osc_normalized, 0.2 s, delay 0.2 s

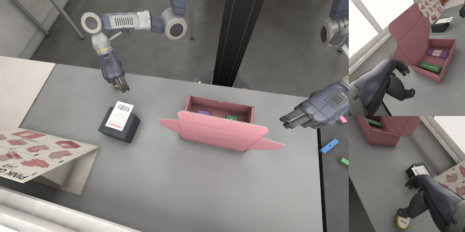R 385 -424 76, 0 1 -100, 85 53 1, 68, tips 15 5 125, 24 88 125, 7 89 125, -10 40 66, -21 39 60. L 442 200 177, -3 -20 -98, -84 54 -9, 48, tips 15 -15 125, 24 -78 125, 6 -78 125, -10 -40 66, -22 -39 59. Base. Camera 713 -28 682, -34 -21 -92, -28 95 -11

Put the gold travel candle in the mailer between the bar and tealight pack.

[-0.027, -0.087, -0.010, 0.011, -0.006, -0.067, -0.43, 0.000, 0.000, 0.000, 0.000, 0.000, 0.000, 0.000, 0.000, 0.000, 0.000, 0.000, 0.000, 0.000, 0.000, 0.000, 0.000, -0.002, 0.000, 0.000, 0.000, 0.000, 0.01, 0.000, 0.000, 0.000, 0.000, 0.000, 0.000, 0.000, 0.000, 0.000, 0.000, 0.000, 0.000, 0.000, 0.000, 0.000, 0.000, 0.000, 0.000]
